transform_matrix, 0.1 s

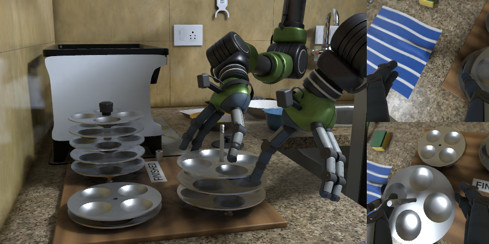R 500 157 964, 49 25 -83, 30 -95 -11, 118, tips 0 -71 146, 12 69 147, -12 59 149. L 431 346 959, 36 26 -90, 34 -93 -13, 126, tips 0 76 143, 12 -68 147, -12 -68 147. Camera 769 871 1188, -28 -93 -22, -96 29 0
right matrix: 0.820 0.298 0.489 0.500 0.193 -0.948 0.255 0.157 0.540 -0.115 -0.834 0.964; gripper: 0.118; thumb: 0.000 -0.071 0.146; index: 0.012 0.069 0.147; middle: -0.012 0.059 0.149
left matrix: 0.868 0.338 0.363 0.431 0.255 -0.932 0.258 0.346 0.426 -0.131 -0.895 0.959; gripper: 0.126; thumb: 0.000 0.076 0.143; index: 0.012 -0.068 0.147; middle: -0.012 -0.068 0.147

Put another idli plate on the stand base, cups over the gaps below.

right matrix: 0.821 0.296 0.488 0.501 0.190 -0.948 0.256 0.154 0.539 -0.117 -0.834 0.965; gripper: 0.114; thumb: 0.000 -0.070 0.146; index: 0.012 0.069 0.146; middle: -0.012 0.052 0.150
left matrix: 0.867 0.338 0.365 0.431 0.257 -0.933 0.254 0.348 0.426 -0.126 -0.896 0.961; thumb: 0.000 0.080 0.142
